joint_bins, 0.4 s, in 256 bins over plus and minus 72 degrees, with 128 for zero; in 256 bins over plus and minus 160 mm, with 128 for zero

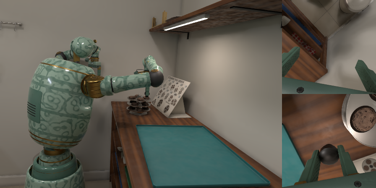R joints 121 46 -86 98 -124 130 -129, 534 -234 183, -1 -1 -100, 68 73 -1, 34. L joints 143 57 -98 114 164 -129 105, 445 262 241, 0 0 -100, 0 100 0, 110. Torso joints 183. Base. Camera -511 -1144 450, 72 67 -19, 69 -72 6

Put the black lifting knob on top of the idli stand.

131 96 121 95 134 119 88 56 128 128 128 128 128 128 128 255 128 128 128 128
